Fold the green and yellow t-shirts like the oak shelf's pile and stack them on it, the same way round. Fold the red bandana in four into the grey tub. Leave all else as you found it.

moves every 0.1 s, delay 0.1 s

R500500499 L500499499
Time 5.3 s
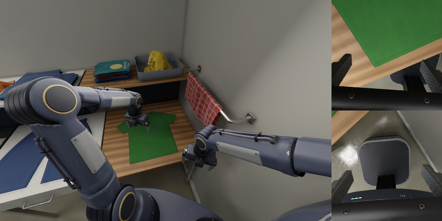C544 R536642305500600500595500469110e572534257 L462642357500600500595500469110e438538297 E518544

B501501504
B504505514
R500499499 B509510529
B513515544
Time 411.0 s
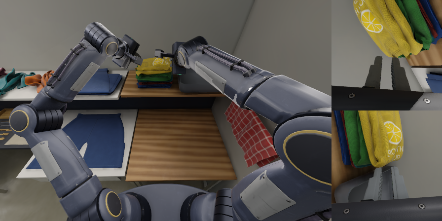C547 R508562387480552583501415553013e551529266 L468560393522558579441572463015e403569307 E500547

R497500502 L506498506502509514500
R497500501501500500496 L506498506502509515496
R497501501 L507497506503509515500
R497500501 L507497507503509515500
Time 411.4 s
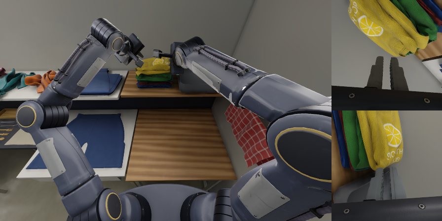C547 R506562388480551583501415553009e550529267 L470559396520560578425560473011e407567309 E500547

R497500501 L506498507502509514500e513500509
R497500501 L507498507502509515500
R497501502 L507498506503509515500
R497500502500500500503 L507497506503509515497
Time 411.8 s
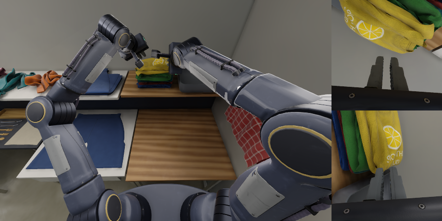C547 R504563389480551583501415552009e548530268 L473559399517561577410541487011e412566312 E500547

R496500501500500500503 L506497506502509514500
R496500501500500500491 L507498506502509514490
R496500501 L507498506503509515500
R497500501 L506498507503509515500e513501507
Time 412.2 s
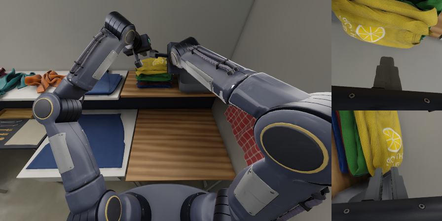C547 R503563391480551583501415553012e546530269 L475558403514562577402521501000e417564313 E500547

R497500501 L507498506502509515500
R497500501 L506498506502508514500
L504498503502506509500
R500499499
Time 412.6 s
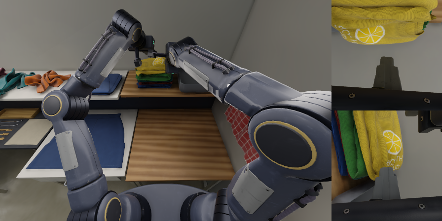C547 R501563392480551583501415553000e545530270 L478557406511562578401501513000e423564315 E500547

R500499499
hold
R502499497500500500510 L501499500500499500514
R510497490500500500507 L503500505499498499500
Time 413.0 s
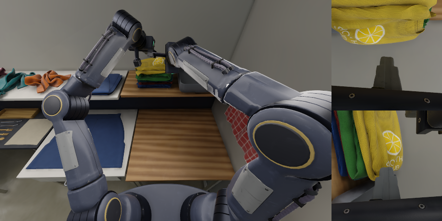C547 R501563392480551583501415553000e545530271 L478557406511562578401500515000e423564316 E500547

R518494482500500500509 L505502509498497497529
R521492478 L507504510498497496500
R520492479500500500507 L506506509498496496533
R518493481 L504508508498496496500
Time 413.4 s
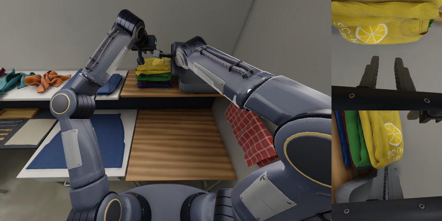C547 R507562386480551583501415553004e551529265 L479558409511563577401504511025e427564317 E500547

R517494482500500500505 L504509506498496496519
R516496483 L503510504499496497500
R514496484500500500504 L503512503499496497515
R512496486 L503513501498497496500e499509506
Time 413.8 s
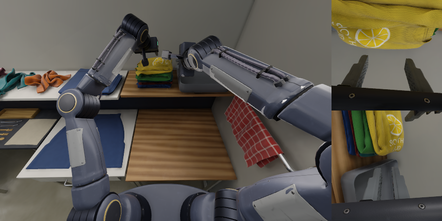C547 R514559379479551583501415553015e560529259 L481562412510565576401509505058e430566319 E500547

R512497488 L501514500498497496504
R510498488 L500517498
R509500489 L500520496499499499500
R507500491 L500520493
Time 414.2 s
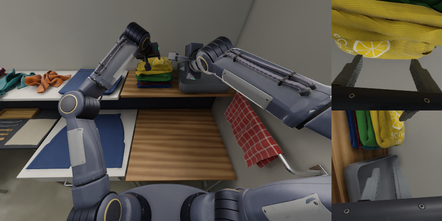C547 R519559374479551583501415552019e567530255 L481570413510566575401514501075e428569321 E500547

R506499493 L500518491
R504499494 L500512488
R503499495 L500506486e489503497
R502500496 L500502483e490502497
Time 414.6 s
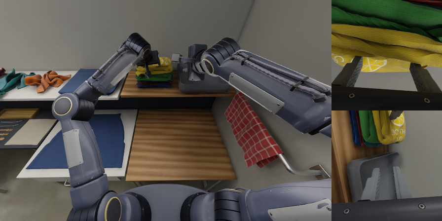C547 R521559372479551583501415552019e571531254 L481577409510566574401514500075e422571320 E500547

R502499497 L500501483
R502499497 L500500483
R502499497 L500499484
R502500497 L500496487
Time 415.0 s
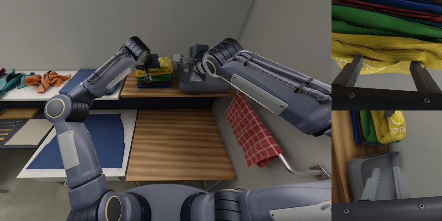C547 R522559371479551583501415553019e573531253 L481577403510566574401514500075e418571318 E500547

R502499497 L500491489
R502499496 L500484490
R502499496 L501477491e506492497
R502499496 L500472492e509491498
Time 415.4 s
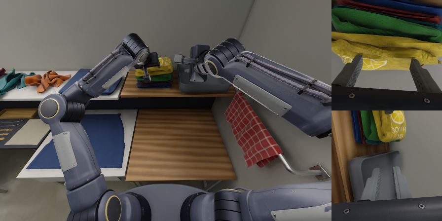C547 R523559370480551583501415553019e574531253 L481573399510566574401514500075e417568316 E500547

R502499497 L500471493e511490498
L500480495
hold
hold
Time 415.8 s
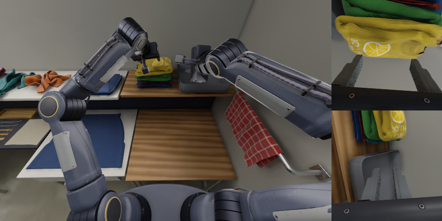C547 R524558370479551583501415553019e575532253 L481564397510567574401514501075e420564315 E500547

hold
L500499499
hold
B499501496
B496503486
B491507470
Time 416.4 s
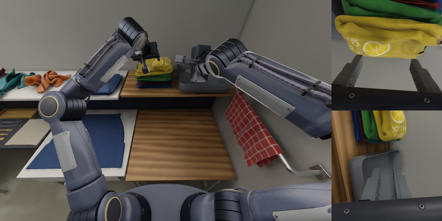C547 R524558370479551583501415553019e575532252 L481564397510567574401514500075e421564315 E500547

B486511455
B482515442
B480517432
B480518428
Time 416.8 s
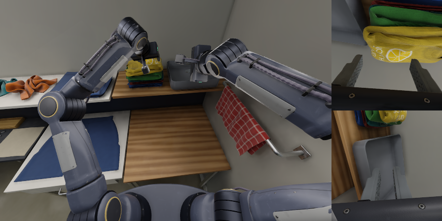C547 R524558369479551583501415553019e575532252 L481564397510567574401514500075e420564314 E500547

B479519426
B480518430
B481516435
B484513445
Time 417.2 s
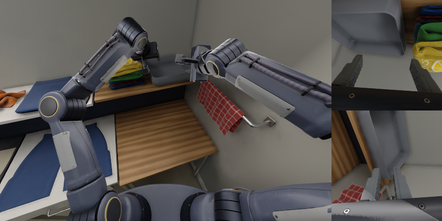C547 R524559370479551583501415553019e574532250 L481564397510567574401514500075e422564316 E500547

B487511457
B492507473
B497503489
hold
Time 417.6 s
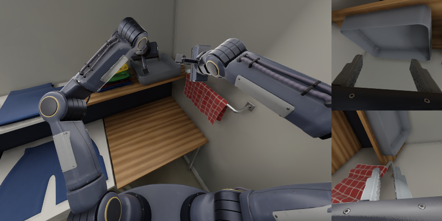C547 R524558370479551583501415552019e575532253 L481563397510567574401514500075e421564316 E500547

hold
hold
hold
hold
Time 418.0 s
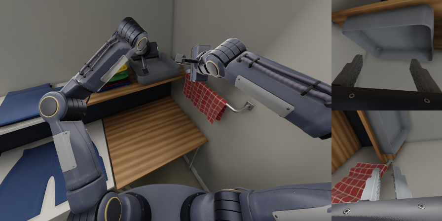C547 R524559370480551583501415553019e575532253 L481564397510567574401514500075e421564315 E500547

hold
hold
hold
L502501497499500499500
L504505496498501498500
